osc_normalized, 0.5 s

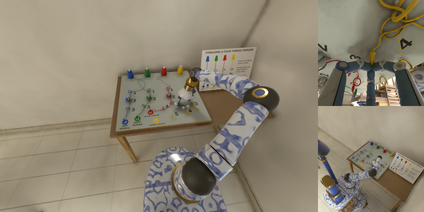R 492 -51 797, -16 30 -94, -99 -1 16, 0, tips 0 -7 133, 7 6 133, -7 4 133. Base. Head -6 51. Camera 15 142 1426, 62 -7 -78, -11 -99 0

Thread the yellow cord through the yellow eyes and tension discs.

[0.001, 0.000, -0.023, 0.000, 0.000, 0.000, 1.00, 0.000, 0.000, 0.000, 0.000, 0.000, 0.000, 0.000, 0.000, 0.000, 0.000, 0.000, 0.000, 0.000, 0.000]
